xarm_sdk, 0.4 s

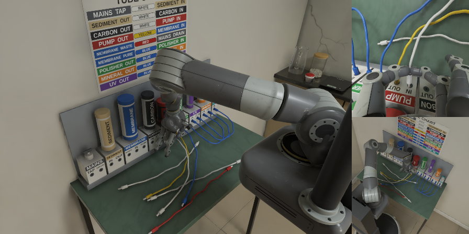R 626 3 942, 8 -16 -98, -11 98 -17, 0, tips 0 -12 159, 30 95 176, 0 8 161, -30 105 172. Base. Camera -140 623 1715, 65 -53 -55, -63 -78 0
arm.set_servo_cartesian([626.4, 2.9, 942.4, -170.4, 3.5, -173.0])
arm.set_gripper_position(0)
arm.move_thumb(0.0, -12.3, 158.9)
arm.move_index(30.3, 94.7, 176.0)
arm.move_middle(0.0, 8.3, 160.9)
arm.move_ring(-30.3, 105.3, 172.0)
base.move(0.0, 0.0, 0.0)

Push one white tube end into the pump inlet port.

arm.set_servo_cartesian([630.4, 4.5, 937.9, -169.9, 4.1, -172.5])
arm.move_thumb(0.0, 5.3, 146.7)
arm.move_index(30.3, 94.5, 175.8)
arm.move_middle(0.0, -17.6, 142.2)
arm.move_ring(-30.3, 108.2, 170.1)
